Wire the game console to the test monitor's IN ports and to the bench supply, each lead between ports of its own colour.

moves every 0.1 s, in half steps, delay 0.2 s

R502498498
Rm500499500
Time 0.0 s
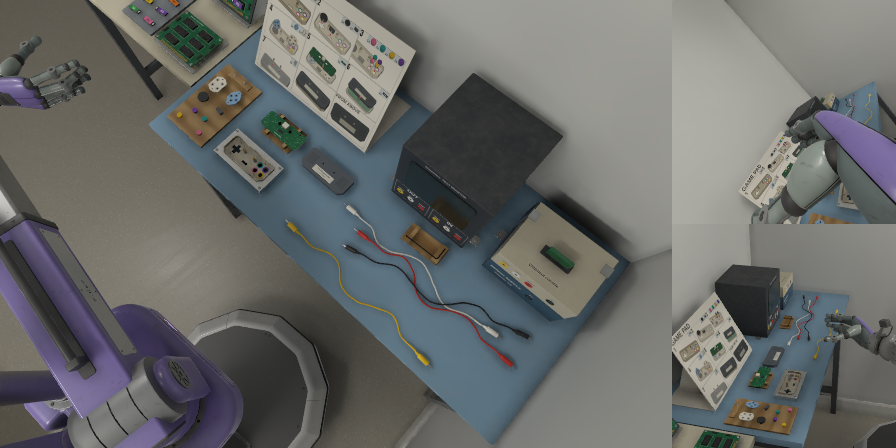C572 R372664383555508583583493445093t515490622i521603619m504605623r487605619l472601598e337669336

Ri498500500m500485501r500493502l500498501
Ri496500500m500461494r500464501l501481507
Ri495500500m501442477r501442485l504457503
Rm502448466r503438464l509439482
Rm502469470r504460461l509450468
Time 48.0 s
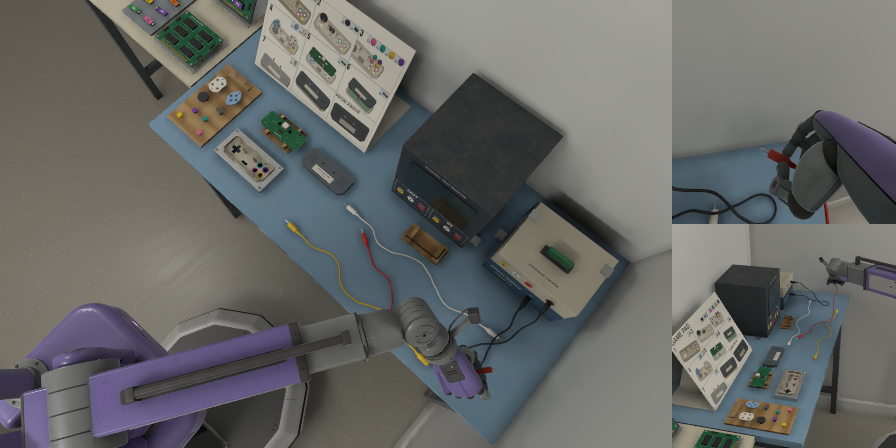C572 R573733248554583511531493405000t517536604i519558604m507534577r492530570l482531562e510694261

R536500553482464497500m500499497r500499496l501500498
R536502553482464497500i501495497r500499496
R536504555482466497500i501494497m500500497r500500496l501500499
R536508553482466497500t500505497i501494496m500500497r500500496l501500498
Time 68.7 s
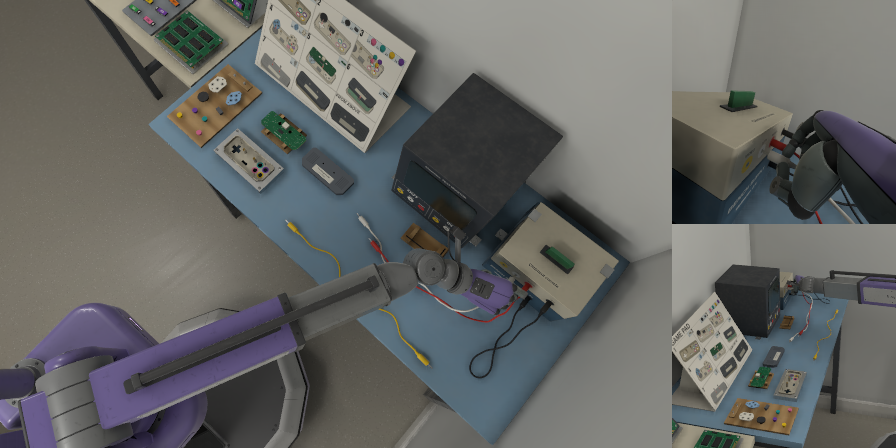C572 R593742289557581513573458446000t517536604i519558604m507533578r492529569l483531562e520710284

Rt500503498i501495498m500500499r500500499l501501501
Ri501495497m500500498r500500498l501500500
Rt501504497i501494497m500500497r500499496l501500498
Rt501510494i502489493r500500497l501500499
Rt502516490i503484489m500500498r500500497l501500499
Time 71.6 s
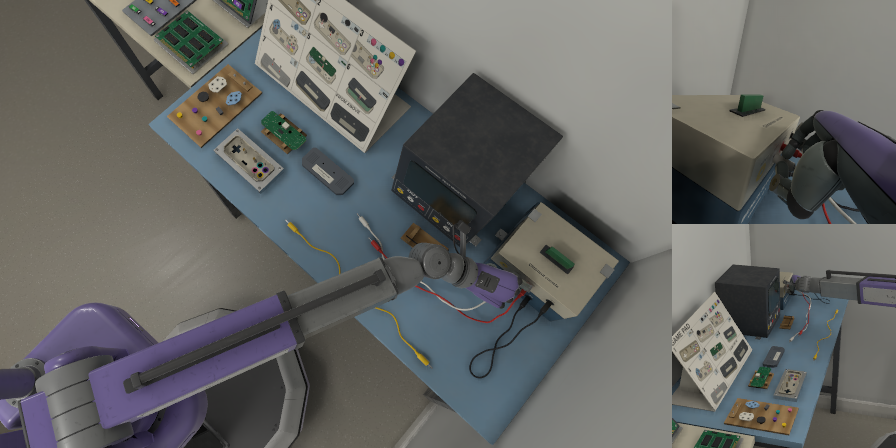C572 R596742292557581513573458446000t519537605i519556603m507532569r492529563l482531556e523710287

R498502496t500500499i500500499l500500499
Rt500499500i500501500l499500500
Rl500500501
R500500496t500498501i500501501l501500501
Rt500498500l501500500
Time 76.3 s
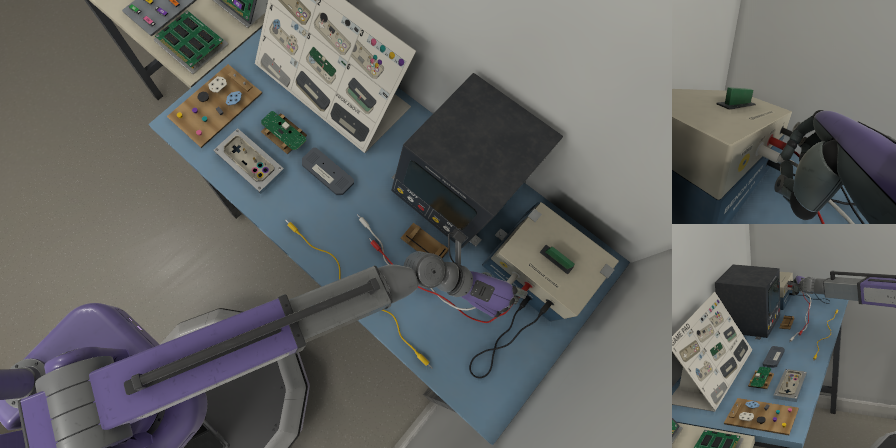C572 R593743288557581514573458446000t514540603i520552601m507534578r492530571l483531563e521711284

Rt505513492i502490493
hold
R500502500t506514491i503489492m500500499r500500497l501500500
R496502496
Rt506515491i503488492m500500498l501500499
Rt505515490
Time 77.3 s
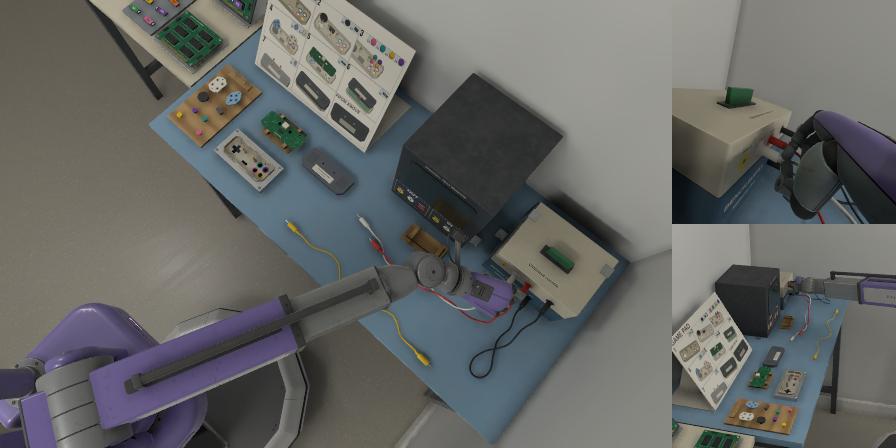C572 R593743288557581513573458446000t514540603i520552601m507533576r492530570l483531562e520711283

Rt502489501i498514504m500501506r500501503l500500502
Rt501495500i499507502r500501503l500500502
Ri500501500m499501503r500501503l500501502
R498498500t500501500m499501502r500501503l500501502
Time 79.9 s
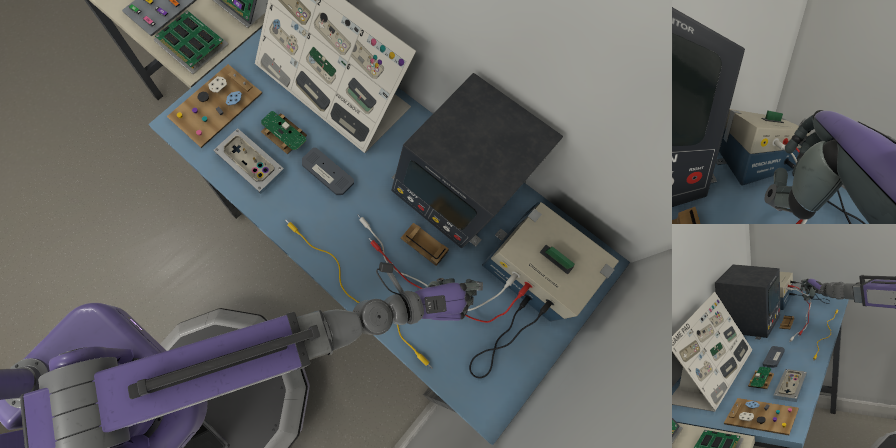C572 R565737292552572545583444494008t517528604i518568605m506536587r491532579l482532571e493711260

R463520523496460512500
R463518523495460514500
R465516521495460516500
R467516519493460516500
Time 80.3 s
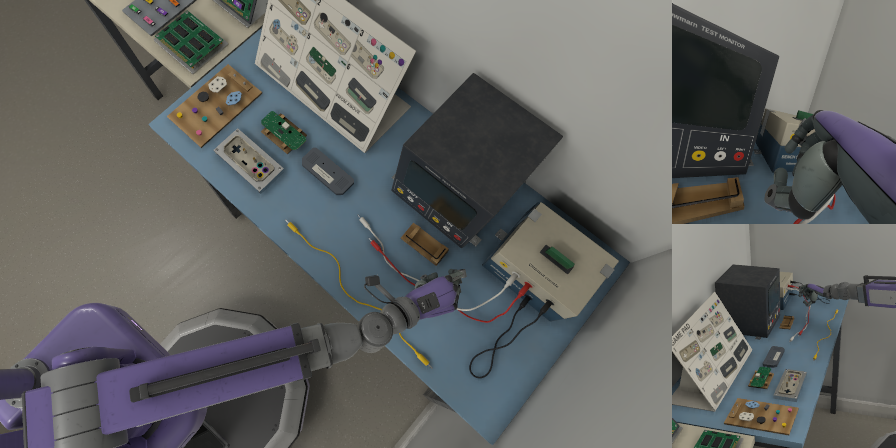C572 R556741298533576555584450518008t517528604i518568605m506536587r491532579l482532571e494712255

R469516521493462518500
R471514521491464520500
R471514521489466520500
R471514521487466521500
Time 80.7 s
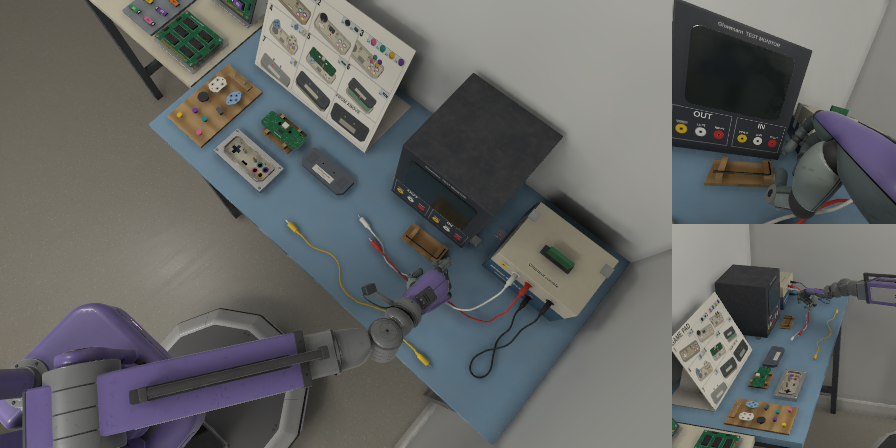C572 R549745302509582557582461542008t517528604i518568605m506536587r491532579l482532571e500711253

R471514521485466523500
R473512519485468523500
R473510519483470523500
R473512519481472523500
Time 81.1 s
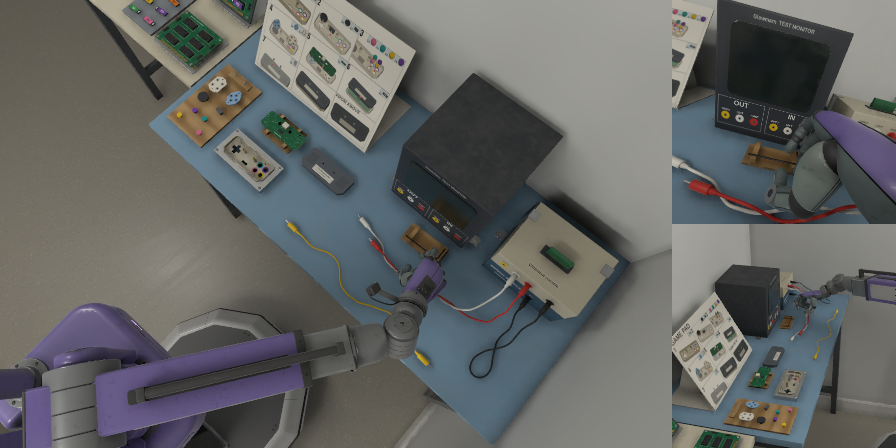C572 R542748306485587548574478563008t517528604i518568605m506536587r491532579l482532571e507708256

R473512519479472525500
R475512519479474523500
R477510517481478521500
R480508513483482517500
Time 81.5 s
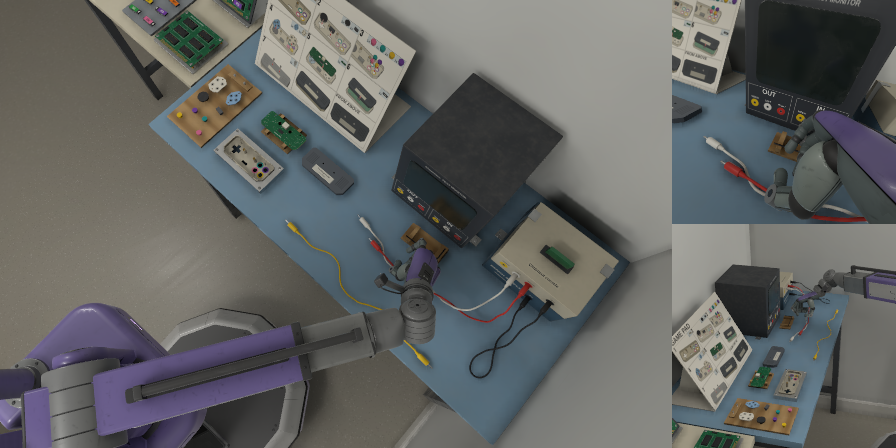C572 R536751309463588530563499578008t517528604i518568605m506536587r491532579l482532571e515705263

R486504509488488512500
R494500504492492508500
hold
hold
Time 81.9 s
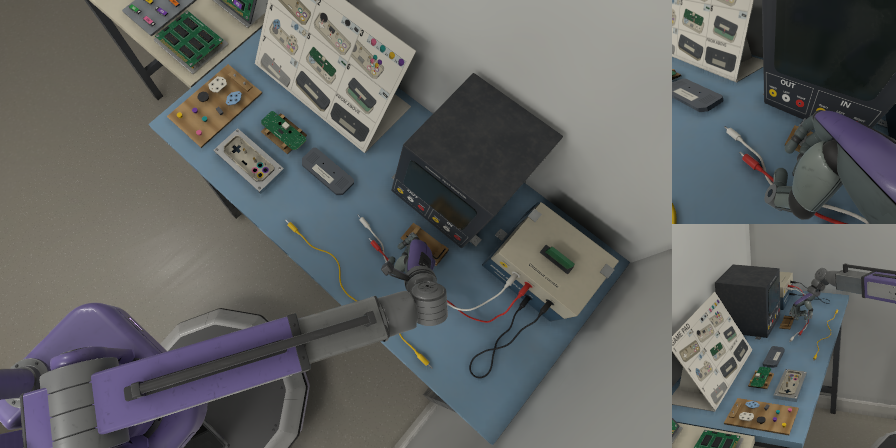C572 R533753310452586519555512583008t517528604i518568605m506536587r491532579l482532571e520704268

hold
R494504502504502498500
R488508504510504494500
R478516511516508489500
R471522515520512487500
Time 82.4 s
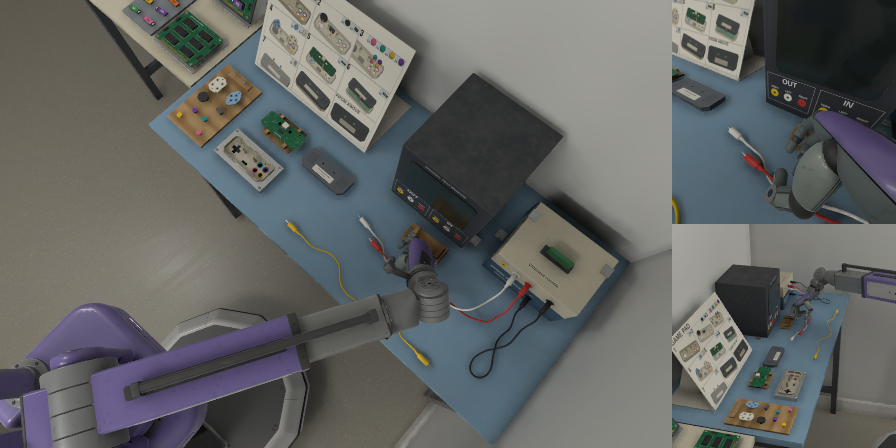C572 R532753311453586519555511583008t517528604i518568605m506536587r491532579l482532571e518705268

R465528519522514487500
R467528519522514487500
R475528515516512491500
R484526509510508494500
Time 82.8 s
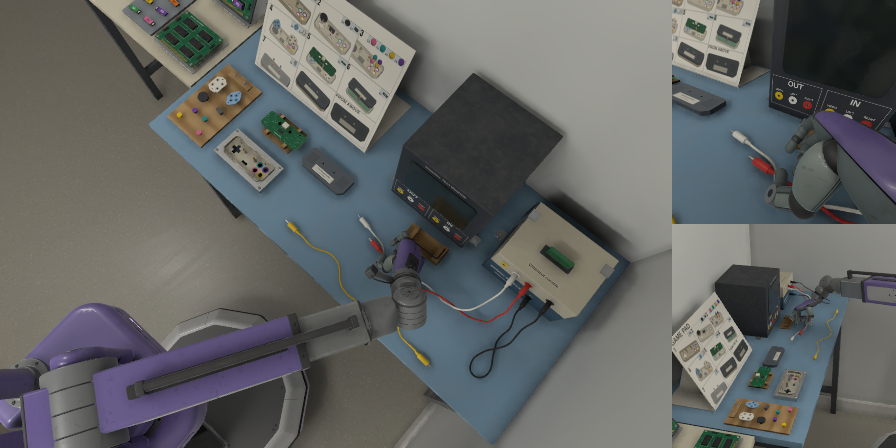C572 R527758315462586534561496579008t517528604i518568605m506536587r491532579l482532571e506713266

R490524504
R494520504
R496516502
R500510500
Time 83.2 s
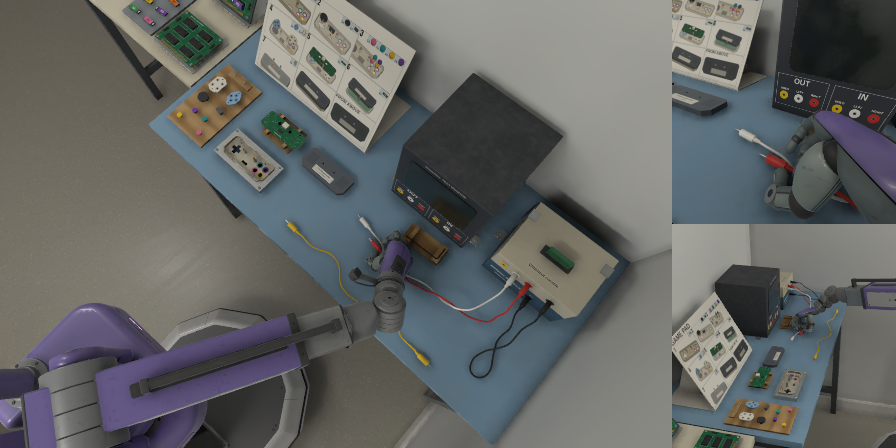C572 R524763317467585541565489576008t517528604i518568605m506536587r491532579l482532571e502719266

hold
Rt499503501i500497500
R498508502t499504501i501495500
hold
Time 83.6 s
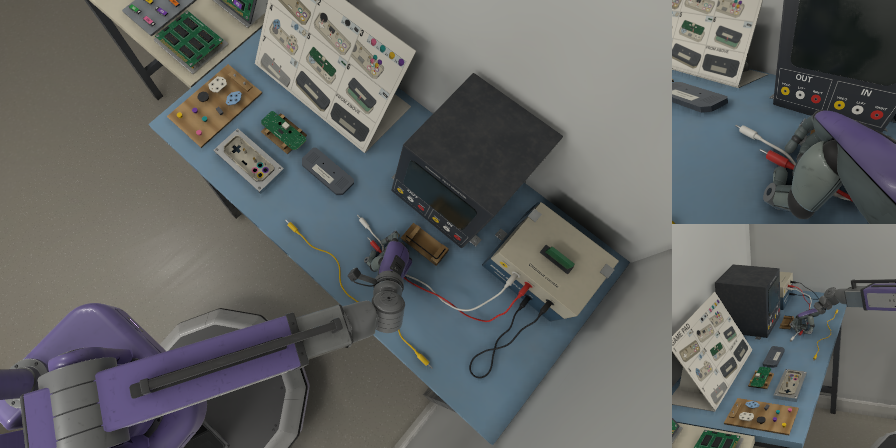C572 R524764317467585540564489576008t519529603i518568605m506536587r491532579l482532571e502719266

Ri501495499
Rt498503500i500495498
Ri500495498
Rt498503501i501495499
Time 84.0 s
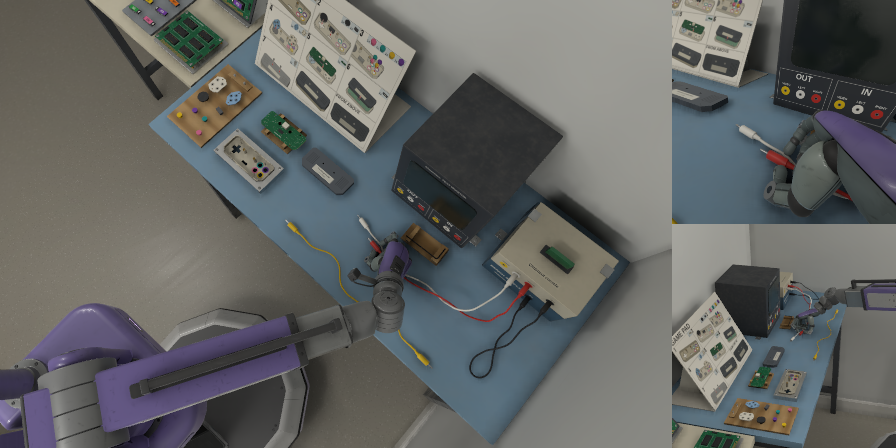C572 R524764317467585540564489576003t520531604i519562605m506536587r491532579l482532571e502719266

Rt498504501i501496499
Rt498504501i501496499
Rt498500501i500499500
Rt498502499i500497498m500500498r500499498l500500499
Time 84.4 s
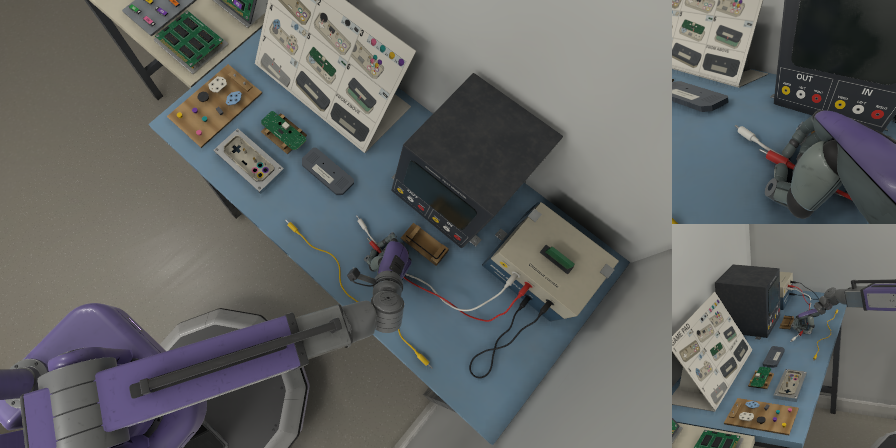C572 R523764317467585541565489576000t520534603i519558604m506536587r491532579l482532571e502719266

Rt498504499i500495497m500498496r500499496l501499496
Ri501495497m500498496
Rm500498496r500499496l502499496
Rm500498496r500499496l502500496
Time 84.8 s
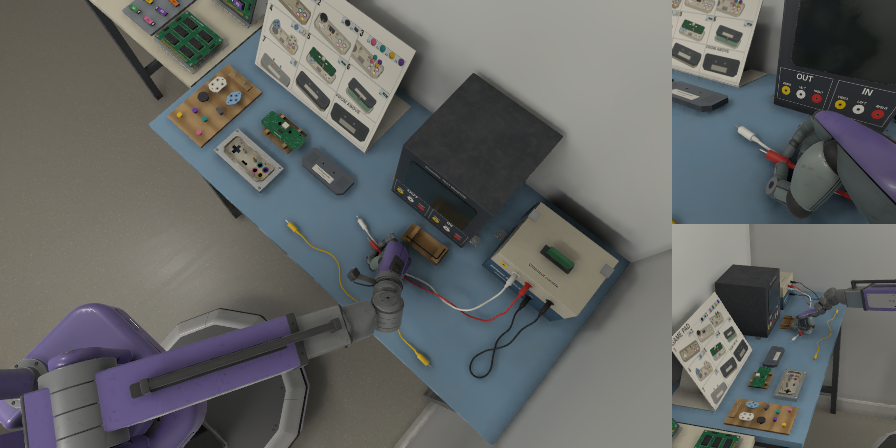C572 R523764317467585541565489576000t520535603i519557604m506535584r492531576l482531568e502719266

Rt498503499m500498496r500499496l501500496
Rm500499496r500499496l501499496
Rt498503499i501494497m500499496r500499496l500500497
R500502502t498504498i501493496m501499496r500499496l501500497
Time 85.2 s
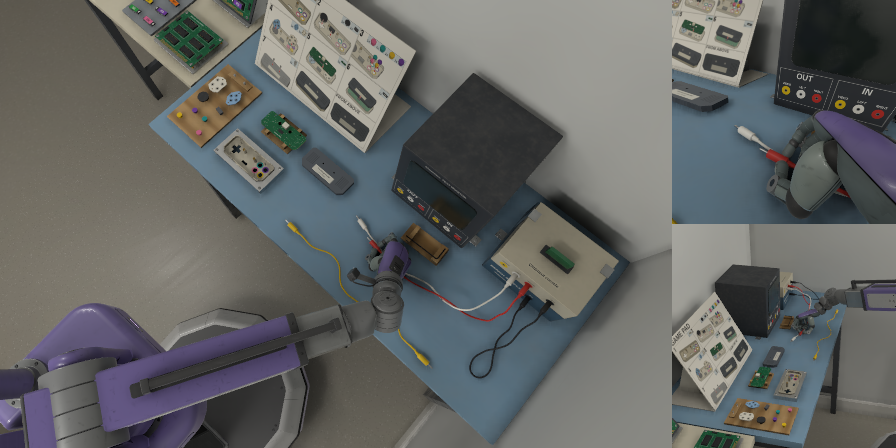C572 R523764317467585541565489576000t520536603i519557604m506533580r492530572l483531563e502719266

R500498502m501499496r500499496
R500488502m500499496r500499496l500500497
R500476500r500500496
R500460498t499502499i501494497m500500497r500500496
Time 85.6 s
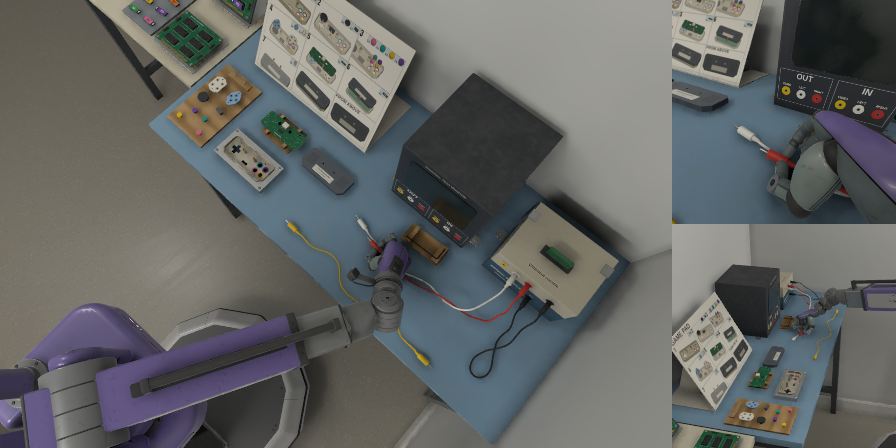C572 R523764317467585541565489576000t520537603i519558604m507532575r492529568l484531559e502719266

R500448498t499501499i501495498m500501499r500501498l500500502
R502438498502504498500m500502502r500501500l501500504
R504440498506508498500m500502504r500501502l501500505
R510452496510514494500m500501504
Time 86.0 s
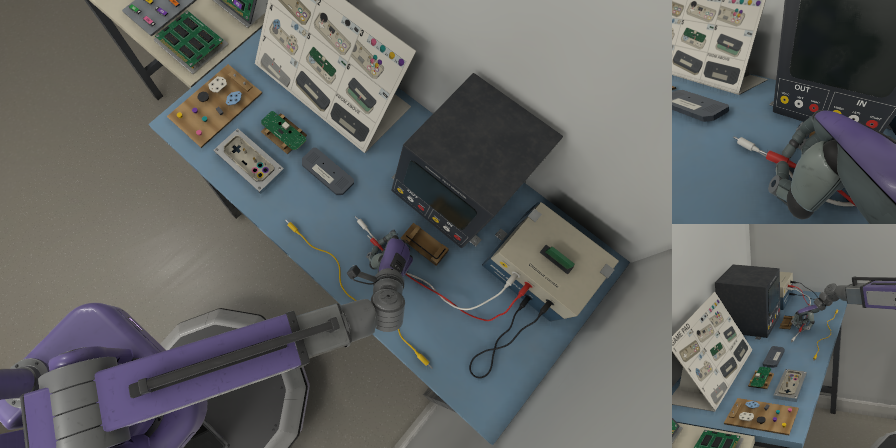C572 R524756317467585541565489575000t518536604i519557604m507532572r492529566l483531558e501711266

R514466493514520489500r499500501l500501503
R520480493516526487500i501495497m500500502
R526490493517530485500
R536494495517532485500
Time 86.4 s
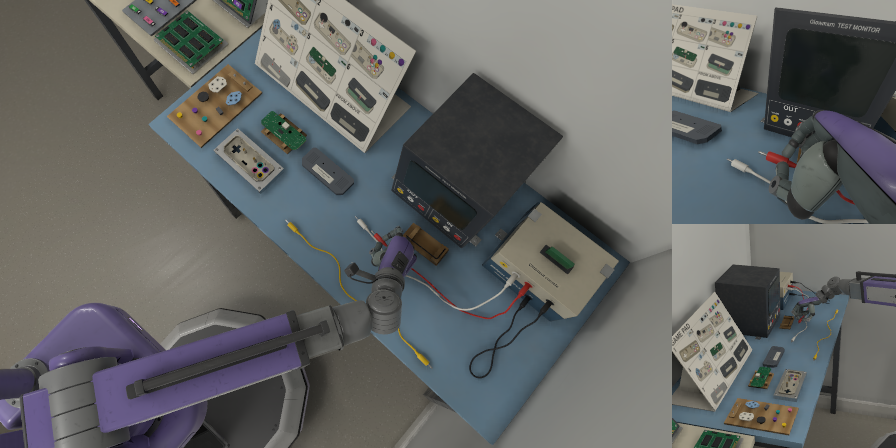C572 R526747317477584550572480567000t518536604i519557605m507533576r492530569l483531561e496708263

R540496496515534485500
R544498498514534487500t500503498m500500499r500500498l501500500
R546500498512536488500i501494496m500500497r500500497l501500499
R546500498512538490500t500504498i501493496m500499496r500499496l501500498
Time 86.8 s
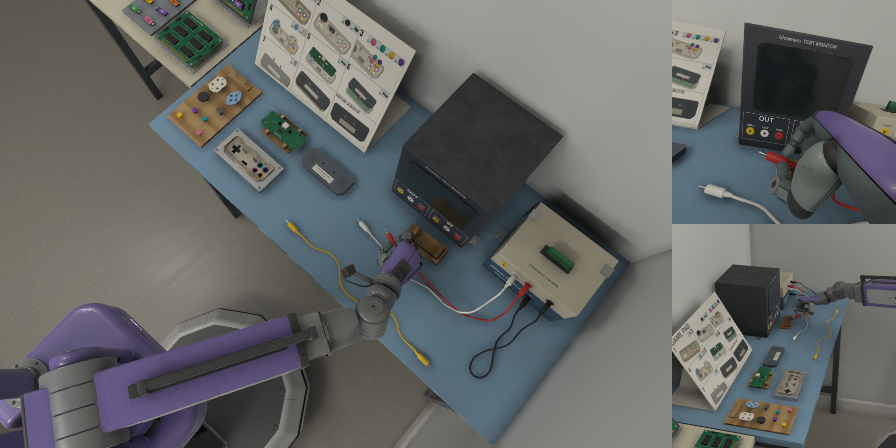C572 R535746316499578563583465544000t518536604i519557604m507533577r492530569l483531562e492712262

R542498498510538490500t500504497m500499496r500500496l501500498
R538496499510538490500t500505497m500500496r500500496l501500498
R534496497508540492500m500500497r500500496
R530498493506540494500l500500499
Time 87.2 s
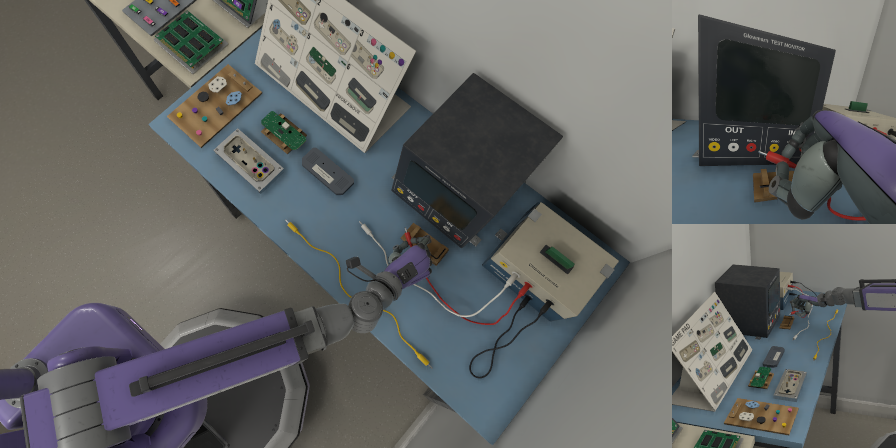C572 R544745316518573565588458523000t518536604i519557604m507532573r492529567l483531559e489716266

R524502491502540498500
R516506489500536502500
R512502490502532502500
R512498488502530502500t500504497m500500499l501500500
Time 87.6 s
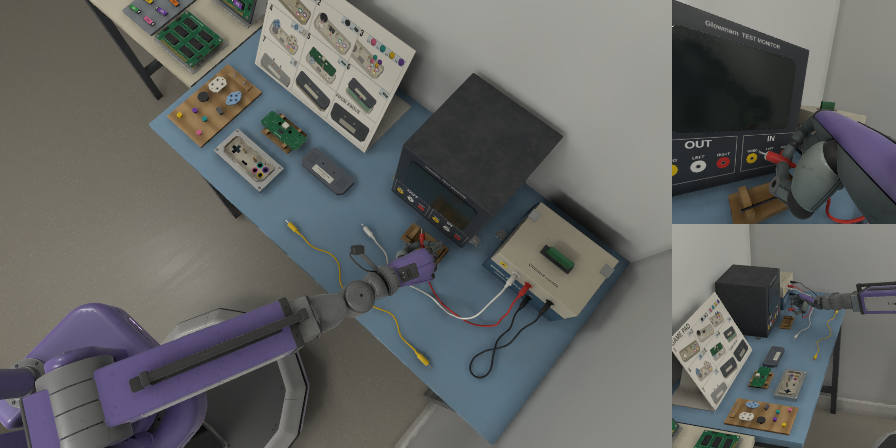C572 R550746314537571560589455497000t518536604i519557604m507533571r492529564l483531557e486717272

R511500486500534502500t500502498i501496498
R509504484498536506500t500501498m500500502r500501500l501500503
R509506484498538510500t500502498m500500505r500500502l501500504
R511506484497538514500t500503498i501495497
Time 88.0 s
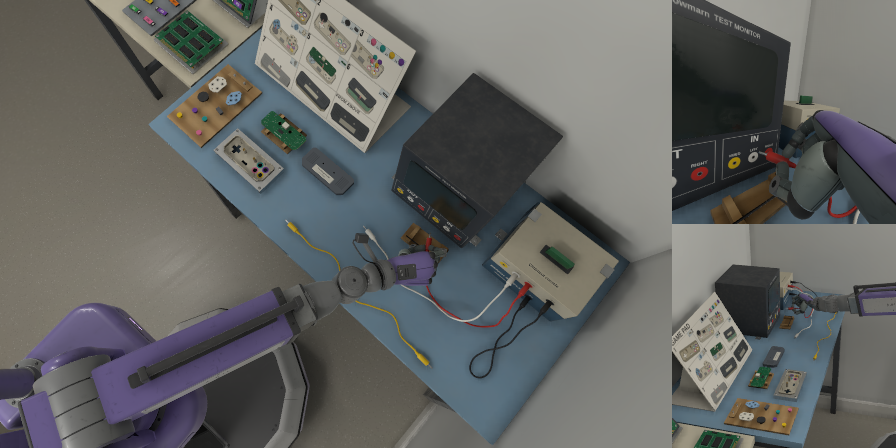C572 R553746311548571551587457477000t518536604i519557604m507533570r492529564l483531557e484717278

R511506484497536516500m500500502
R511506486497534516500t500504497i501494496m500500499r499500498l501500500
R512506488497534516500m500500498
R514508491497530516500m500500498r499500497l501500499
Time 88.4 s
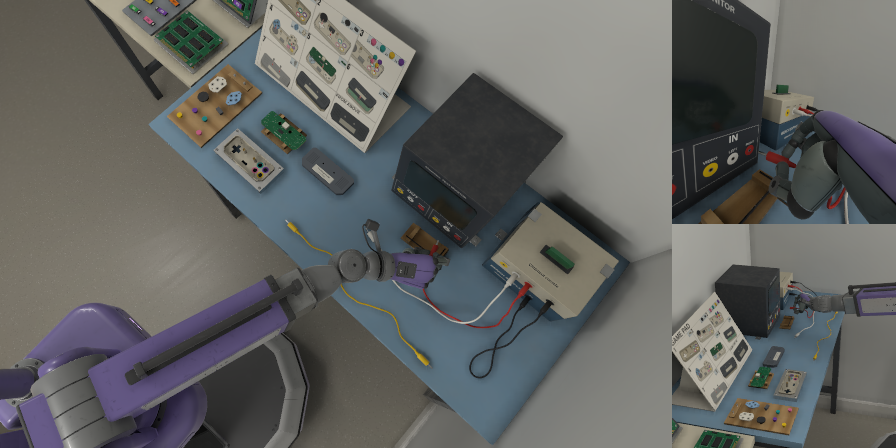C572 R555748308552577537583465456000t518536604i519557604m507532575r492529567l483531560e485714286

R518514499499524516500t500505497m500500498r500500497
R520518509498516512500t500503497i501495497m500500498r500500497l500500499
R523520517t500502498i500497498m499500500r500501499l501500501
R521520519500504502500m500500503r500501501l501501503
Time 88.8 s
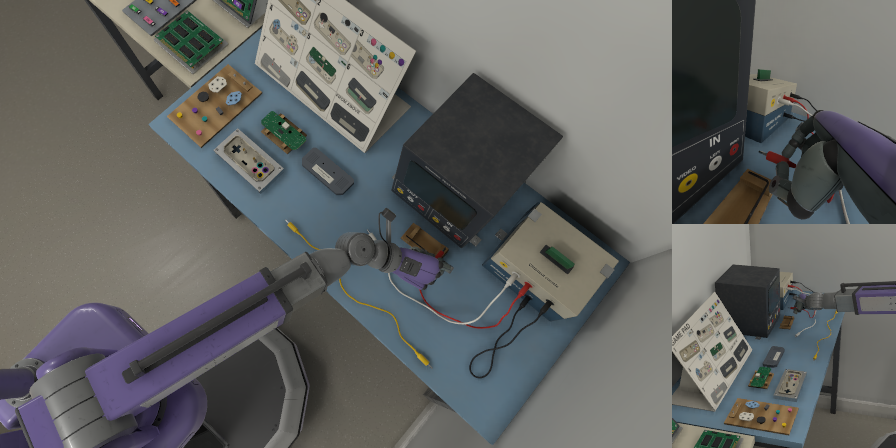C572 R558751306549583526576473441000t518536604i519557604m507533572r492529565l483530558e491713294

R517516515m500501504r500500503l501501504
R508508510500500500500i501496498m500501504l501500504
R504502504t500501499m500501503r499500502
hold
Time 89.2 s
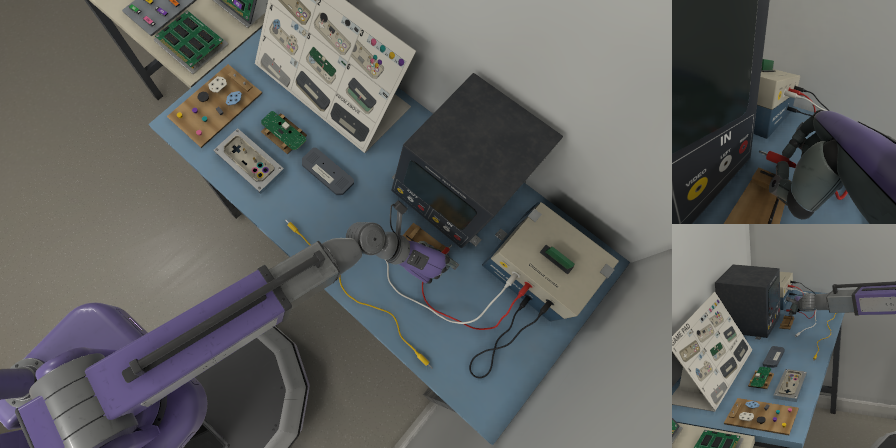C572 R562755310549584525575474439000t518537604i519558604m507533575r492529568l483531560e495715298

hold
hold
R504500506502504500500m500500501l500501502
R510500512502508498500
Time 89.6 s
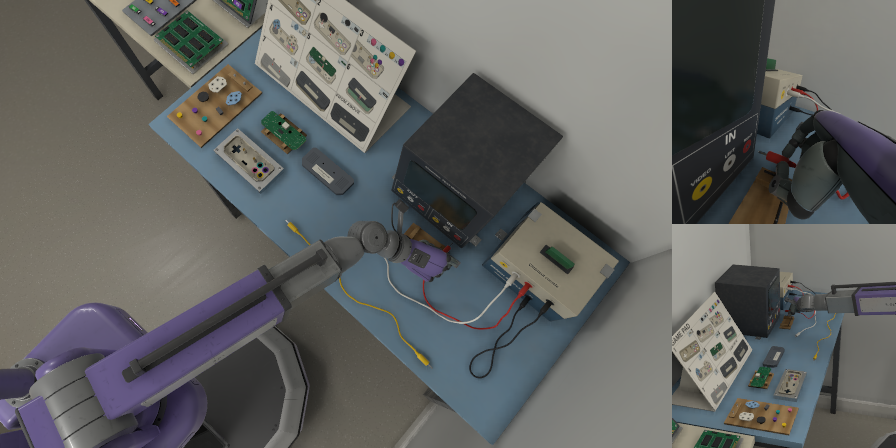C572 R562755310549584525575474439000t518537604i519558604m507534577r492530570l483530562e495716298

R513500514
R510498512
R508498510
R506498508
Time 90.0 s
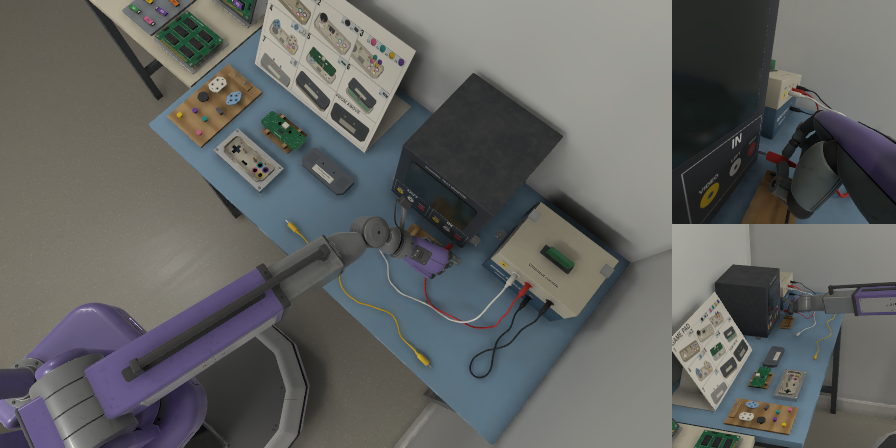C572 R564755312550583523573474437000t518536604i519558604m507533578r492530570l482531563e498716301

R504498506
R504498504
R504498502
hold
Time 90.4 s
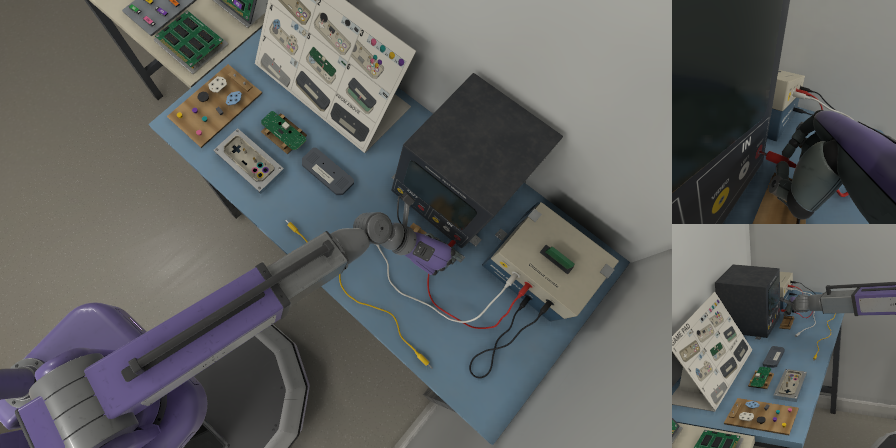C572 R566755314550583523573474437000t518537604i519558604m507533578r492530570l482531563e499716303

R502498502t501502498
Ri501495498m500500499r500500498l501500500
Rt501503498i501494497m500500498r500500497l501500499
R500500500m500499496r500499496l501500498
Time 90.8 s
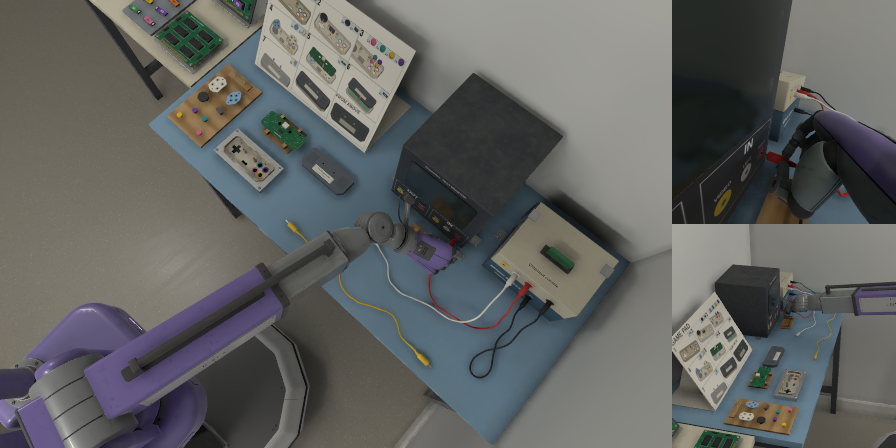C572 R566755314550583524573474437000t518537604i519558604m507533578r492530570l482531563e499716303

Rt501504497i501494496m500499496r500499496l501500497
Rt501511493i502488492m500500498r500500497l501500499
Rt503518487i504482486
Rt503523483i505478482m500500499r500500497l501500500
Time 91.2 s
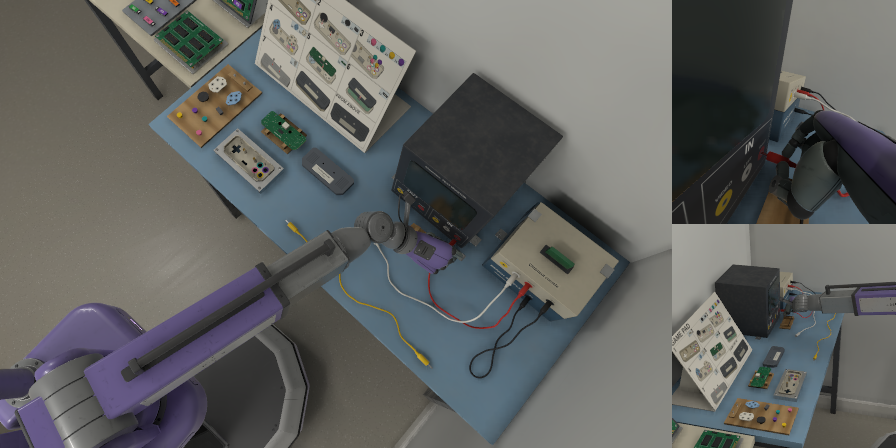C572 R566755314550583524573474437000t518537604i520557604m507533574r492529567l483531560e499716303

Rt503521484i504481485m500500498l501500499
Rt503520485i504482487m500499497r500500496l501500498
R502498500t504523482i505481485
R504498502t504525479i505479483
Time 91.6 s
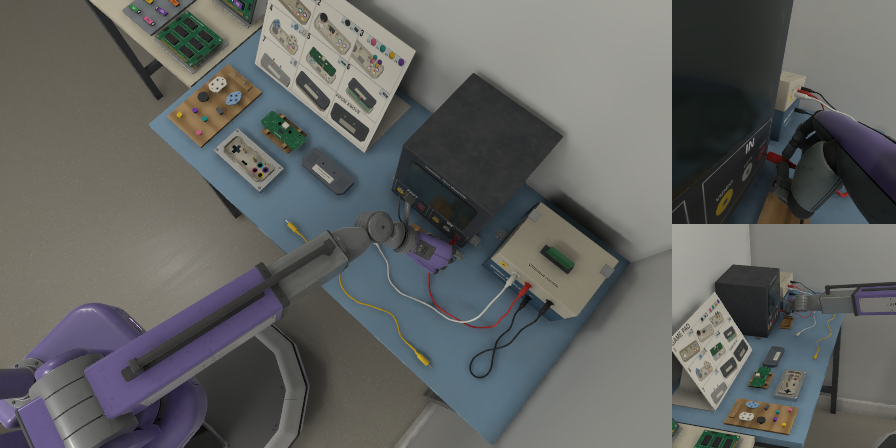C572 R566755315550583524573474437000t518536605i519555603m507533572r492529566l483531558e499716303

R508498506m500500499
R510500510
R510500510i505479482
R510502510
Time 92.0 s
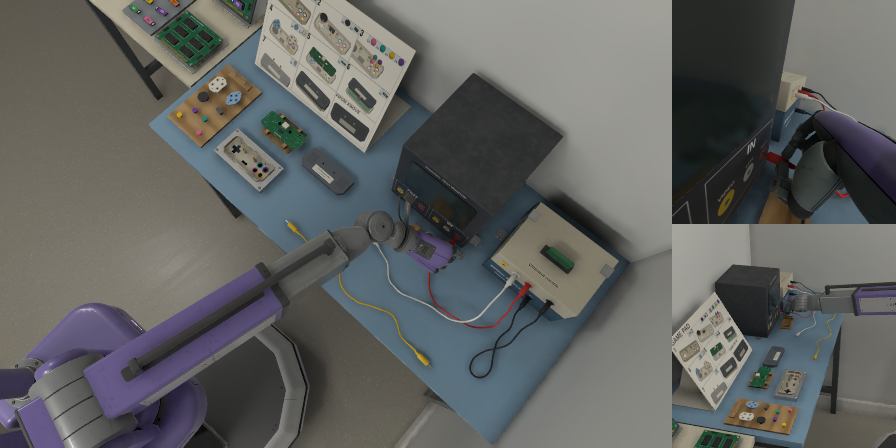C572 R567755315550583524573474437000t518537605i519555604m507532570r492529564l483531557e500716304

R512502512
R514504511
R517506513t504524480i506478479
R517506513
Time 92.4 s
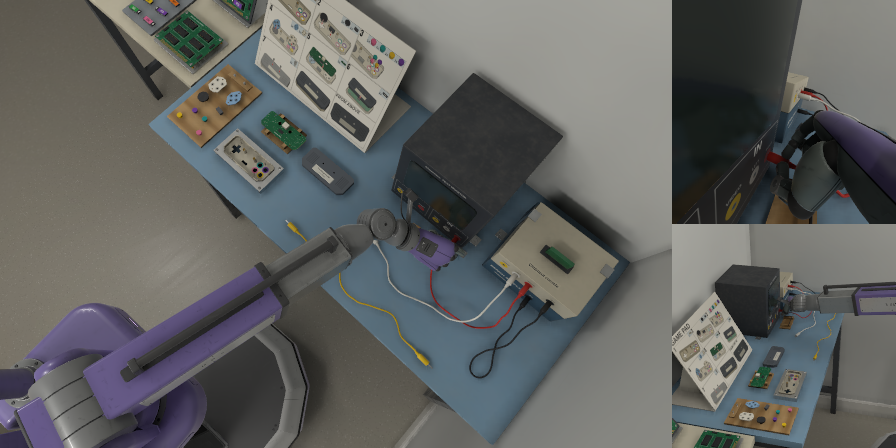C572 R568755316550583524573474437000t517537605i519556604m507532570r492529564l483531557e501717305

hold
hold
hold
R510504510
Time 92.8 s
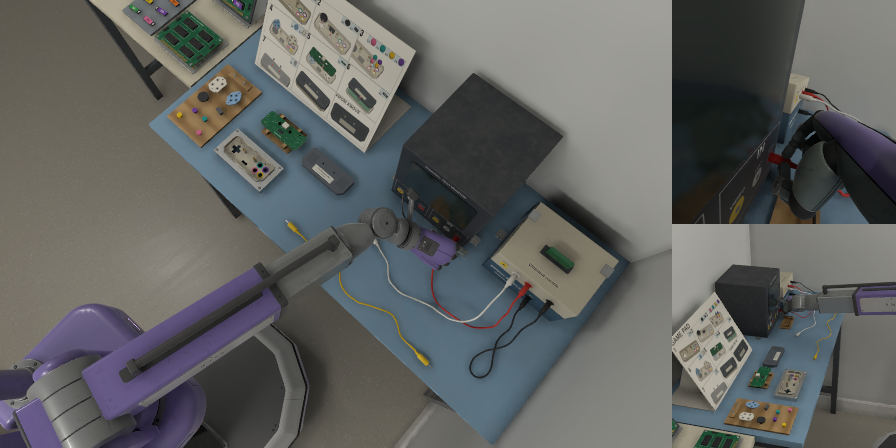C572 R568755317551583524573474436000t515537605i519556604m507532570r492529564l483531557e502717306

R504502504
R500502500
hold
hold
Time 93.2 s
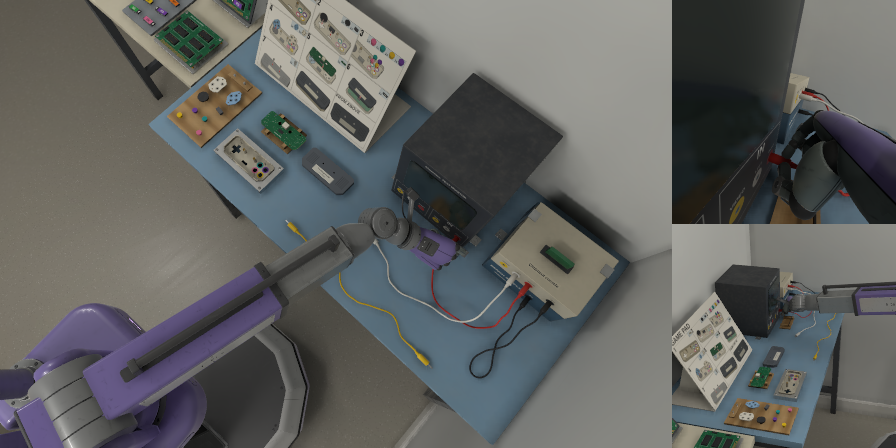C572 R568755317550583524573474436000t516537605i519556604m507532570r492529564l483531557e501717305

hold
R500500500
R498500498
R498500496
Rt503519486i504483486
Rt500507496i501493496r500500499
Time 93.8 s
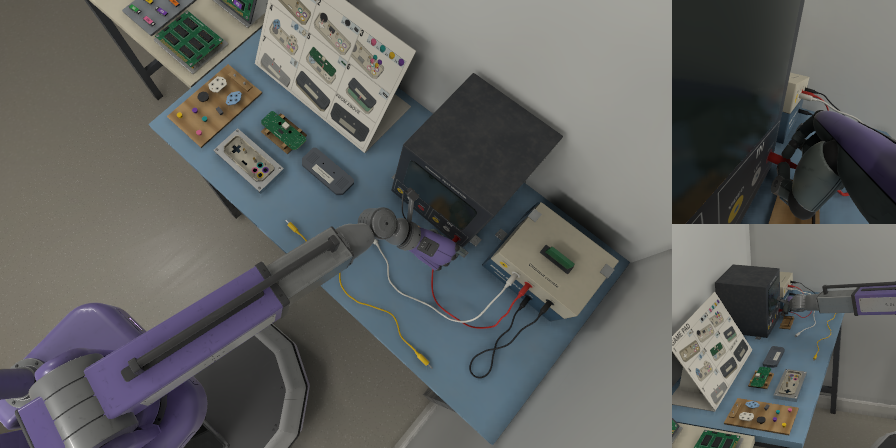C572 R568755316550583524573474437000t517537605i519556604m507532570r492529564l483531557e501716305

R500500500t499500500i500501500r499500500l499500500
Rt500499500r499500500l499500500
Rt500499500i500501500r500501500l501500500
Rt500498500i500501501r501500500l501500500
Rt500496499i499503501
Rt500493501i498509502m500500504r500500503l500500502
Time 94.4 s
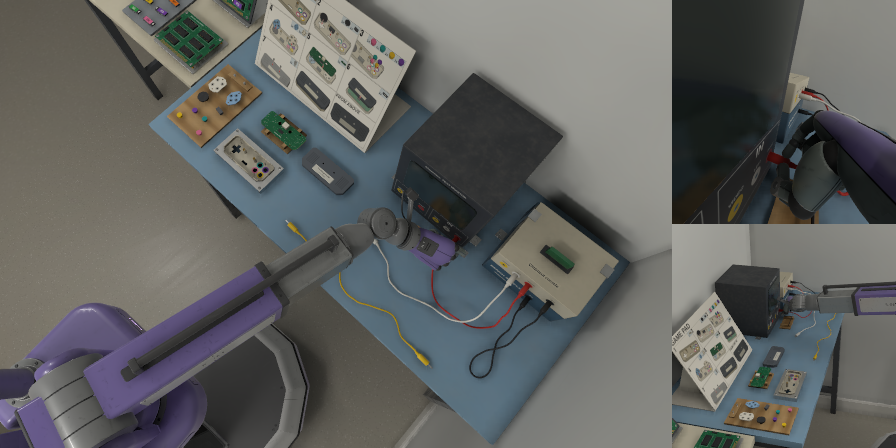C572 R568755316550583524573474437000t516536605i519557604m507532570r492529564l482531557e501716305

Rt501492501i498511502m500501507r499500503l500500508
Rt501496500i499508501m499503512r499501510l500500506
Rt501500499i500502500l500501509
Rt500502498i500498499m499501504r499502505l500501505
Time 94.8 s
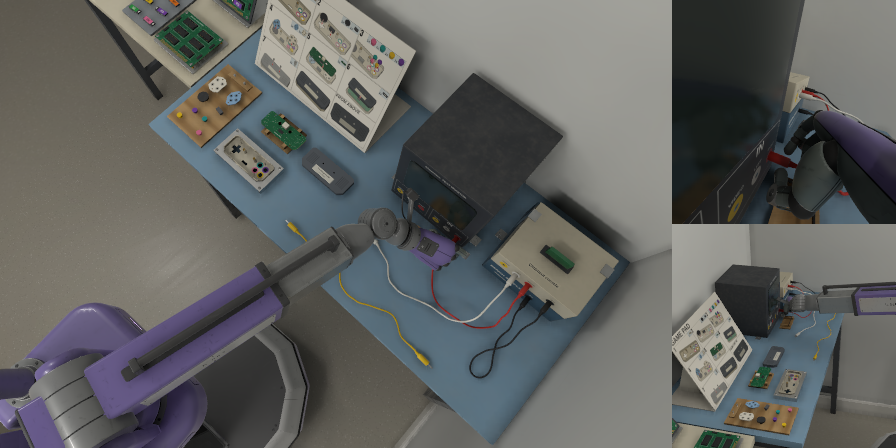C572 R568755316550583524573474437008t517528605i517568606m507534579r492530571l482530563e501717305

R498496498t500502499m500501503r499501505l500502507
R496492498m500501503l500501502
R488484494l500501502
R480474491m500501503r500500501l500501502
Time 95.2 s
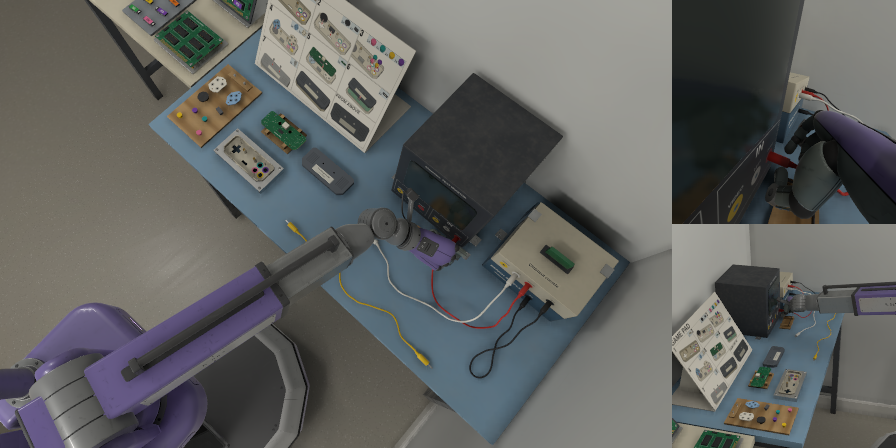C572 R568754316550583524573474437005t517530604i518566605m506535584r491531577l482532568e501716305

R469464483m500501503
R461454475
R455452472500496496500t500498500i500502500
R455456472502492492500
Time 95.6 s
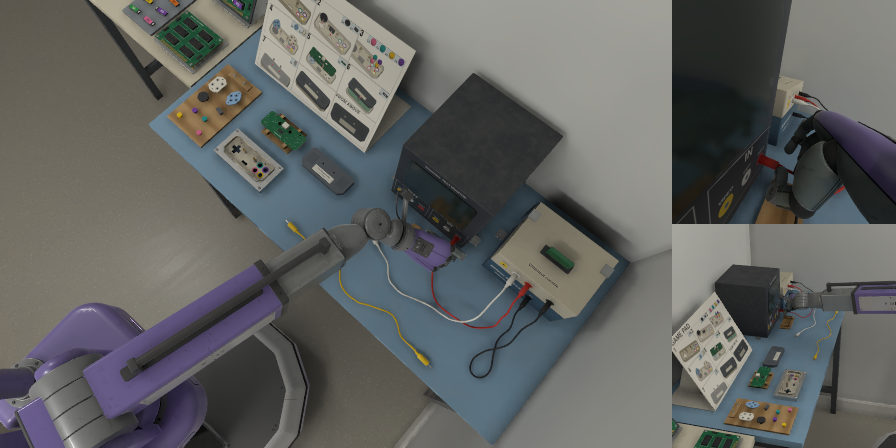C572 R562748314550583524573474437005t517530604i518566605m506536586r491531578l482533570e495711302

R461472477501484486500
R469484487503478482500
R478496497503470480500
R484502507505466480500
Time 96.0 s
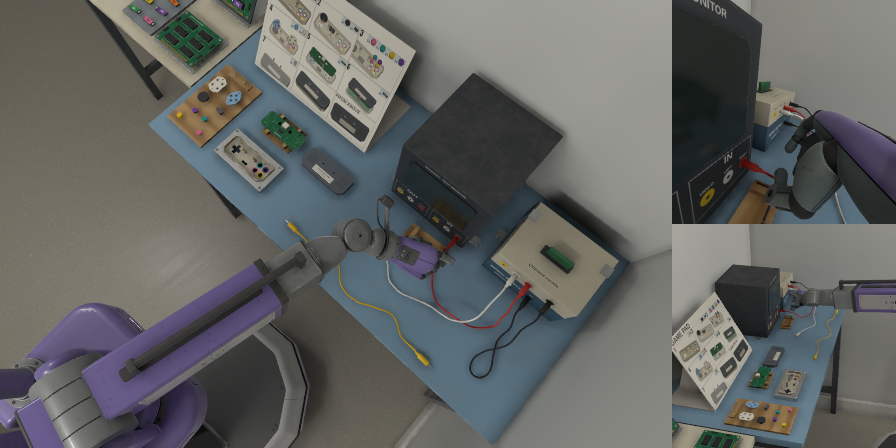C572 R555742310554579529576468444008t517529604i518568605m506536587r491531579l482533570e485708293

R490508510505462482500
R495512514505462486500
R499512514504460490500
R499512514504460492500
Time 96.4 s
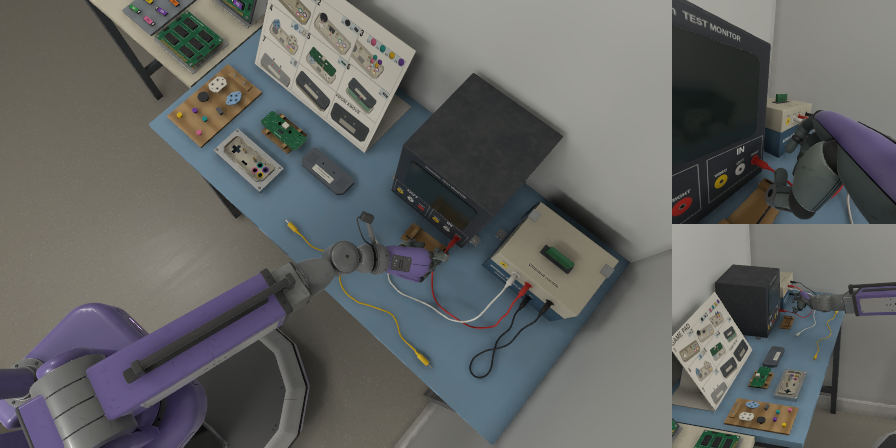C572 R552743312554571545584460463008t517529604i518568605m506536587r491531579l482533570e481714284

R494512510502458498500
R488512508502458504500
R484508503500460506500
R480508501498460508500
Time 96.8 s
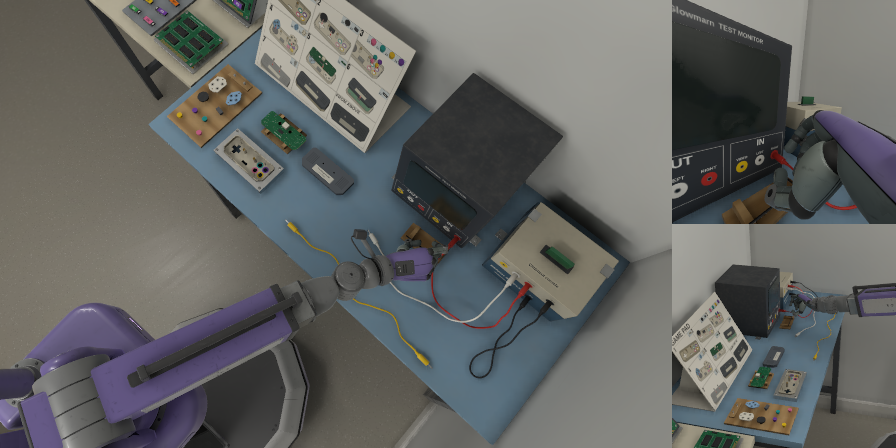C572 R550746316538569561591459490008t517528604i518568605m506536587r491531579l482533570e485717275

R474508499496462512500
R468508499493464518500
R464508497489464520500
R462508495485466523500
